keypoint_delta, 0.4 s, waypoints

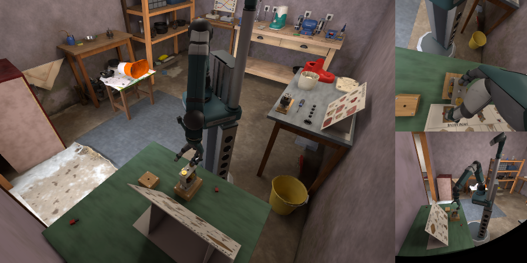R -39 684 572, -56 80 -22, 74 60 30, 73, tips 15 2 124, 23 88 126, 7 92 124. Base. Camera 883, 1 67 75, 100 -2 0

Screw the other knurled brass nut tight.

R495515496484491510507507506t500500500i503520496m500506503
